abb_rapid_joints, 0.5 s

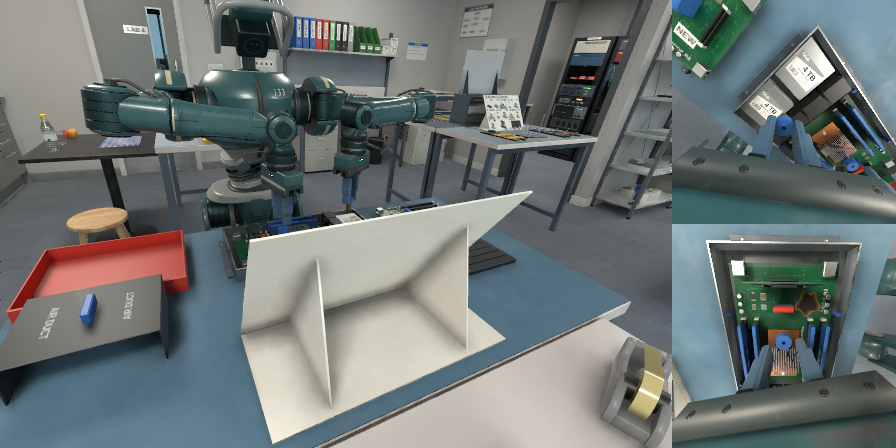R joints 96 20 -97 104 -85 84 161, 396 -20 90, 0 0 -100, -97 -23 0, 33. L joints 97 50 -94 122 -85 88 106, 375 171 107, 0 -1 -100, 56 -83 1, 24. Torso joints 401. Base. Camera 1068 -214 419, -80 40 -44, 43 90 5
T_ROB_R: MoveAbsJ [96.3,19.6,-96.6,104.5,-85.2,84.4,160.8], vmax, fine, tool0;
T_ROB_R: g_MoveTo 33.1;
T_ROB_L: MoveAbsJ [97.3,49.7,-94.4,122.1,-85.3,88.0,106.1], vmax, fine, tool0;
T_ROB_L: g_MoveTo 23.9;
Set_torso [400.7];
Set_base [0.0,0.0,0.0];

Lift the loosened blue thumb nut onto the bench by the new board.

T_ROB_R: MoveAbsJ [95.3,19.2,-97.2,104.3,-86.3,83.5,160.9], vmax, fine, tool0;
T_ROB_L: MoveAbsJ [95.6,59.0,-94.3,125.3,-87.1,88.4,78.4], vmax, fine, tool0;
T_ROB_L: g_MoveTo 17.9;
Set_base [-0.1,0.2,0.0];
